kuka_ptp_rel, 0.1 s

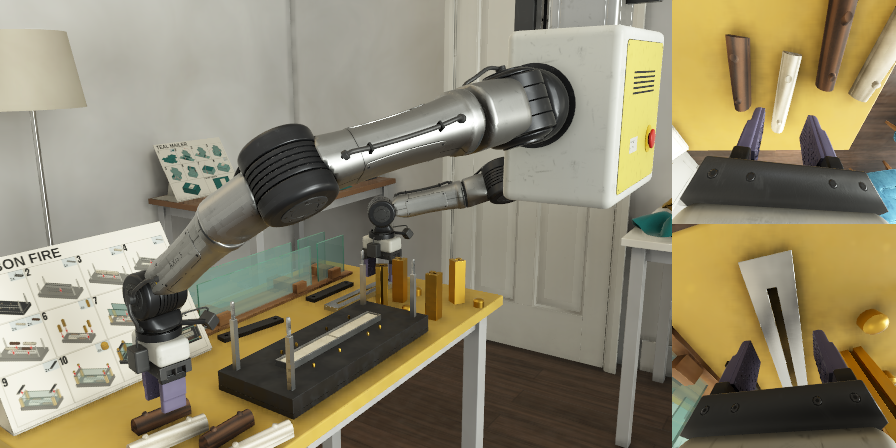R joints 48 29 -65 69 56 -79 -53, 574 -235 840, 0 0 -100, -100 4 0, 66. L joints 70 69 -108 73 94 -53 -98, 451 591 884, 0 0 -100, -98 20 0, 45. Torso joints 455. Base. Camera -319 1151 1369, 59 -78 -23, -80 -60 -3

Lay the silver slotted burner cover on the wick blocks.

R: PTP_REL {A1 -0.13, A2 -0.47, A3 -0.08, A4 -1.11, A5 -0.04, A6 0.62, A7 -0.72}
R: GRIP(26.1)
